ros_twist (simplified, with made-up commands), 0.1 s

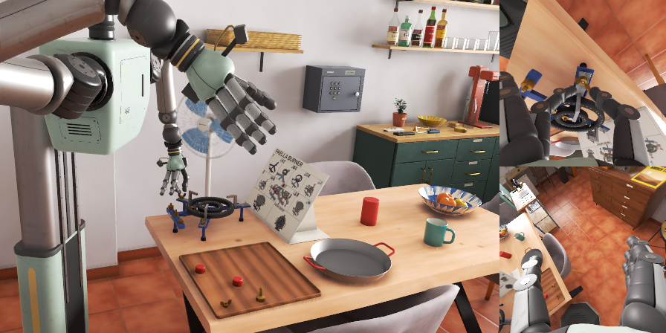R 497 -410 642, 79 9 -60, -4 -98 -19, 126, tips 0 -75 145, 23 74 147, 0 74 147, -23 74 147. L 119 617 115, 21 -12 -97, 37 93 -3, 19, tips 0 19 145, 23 -101 131, 0 -17 147, -23 -100 131. Base. Camera 538 -1171 789, -7 95 -29, 99 10 6

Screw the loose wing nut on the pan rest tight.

right_twist: {linear: {x: -0.003, y: -0.004, z: 0.000}, angular: {x: 0.00, y: 0.00, z: 0.00}}
right_gripper: {position: 0.126}
right_thumb: {thumb_x: 0.000, thumb_y: 0.000, thumb_z: 0.000}
right_index: {index_x: 0.000, index_y: 0.000, index_z: 0.000}
right_middle: {middle_x: 0.000, middle_y: 0.000, middle_z: 0.000}
right_ring: {ring_x: 0.000, ring_y: 0.000, ring_z: 0.000}
left_twist: {linear: {x: -0.010, y: -0.003, z: 0.003}, angular: {x: -0.52, y: 0.18, z: 1.99}}
left_gripper: {position: 0.020}
left_thumb: {thumb_x: 0.000, thumb_y: 0.000, thumb_z: 0.000}
left_index: {index_x: 0.000, index_y: 0.000, index_z: 0.000}
left_middle: {middle_x: 0.000, middle_y: 0.000, middle_z: 0.000}
left_ring: {ring_x: 0.000, ring_y: 0.000, ring_z: 0.000}
cmd_vel: {linear: {x: 0.000, y: 0.000}, angular: {z: 0.00}}
